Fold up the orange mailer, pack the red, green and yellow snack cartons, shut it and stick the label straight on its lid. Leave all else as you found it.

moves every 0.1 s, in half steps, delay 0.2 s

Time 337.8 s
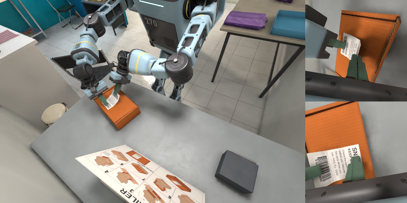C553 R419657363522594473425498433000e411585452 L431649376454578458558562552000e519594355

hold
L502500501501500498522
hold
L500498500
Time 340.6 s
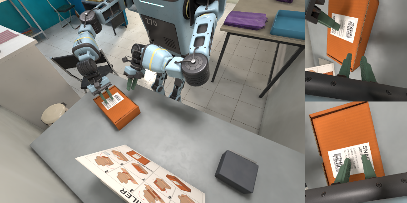C553 R425654368522594473425498433028e405583457 L454645380459583462562556556022e533592348

R511522509
R502520501
R500512500
R500506500
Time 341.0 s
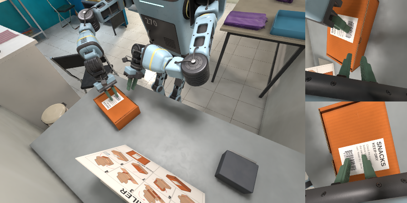C553 R430657373522594473425498433028e402581460 L454645379459583462562556556022e533592348

hold
hold
R499472502502500501540 L500500500500500500540
R493442508502500501540 L500500500500500500540
R475422526500500500540e468450534 L500498500500500500540
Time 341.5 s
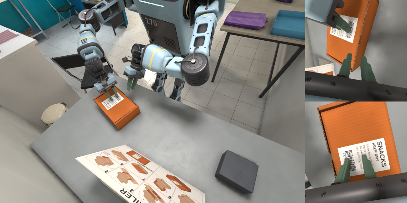C553 R430657373522594473425498433028e402582460 L454645380459583462562556556022e533592348

R457430550501500498539e457454553 L500500500500500500540
R451442553e459464560 L499502502500500500533
R458456546e468474552
R477474527
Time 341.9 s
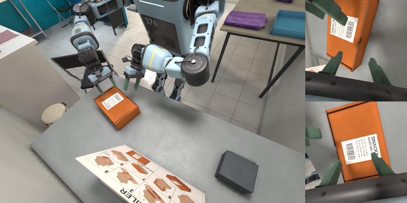C553 R425643379521594473425498433079e396573467 L454645379459583462561556556072e533592348

hold
hold
hold
hold
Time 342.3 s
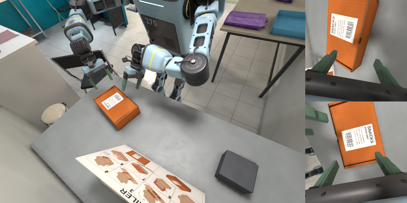C553 R419637385522594474425498433090e392570474 L454645380459583462561556556091e533592348

hold
hold
hold
hold
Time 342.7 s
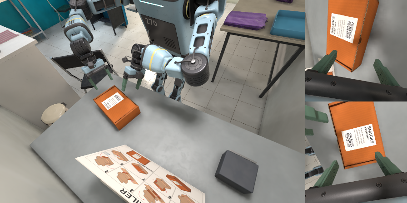C553 R419637385522594474425499433090e392570474 L454645380459583462562556556091e533592348

hold
hold
hold
hold
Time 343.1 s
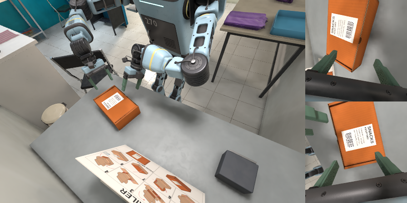C553 R419637385522594474425499433090e392570474 L454645380459583462562556556091e533592348

done
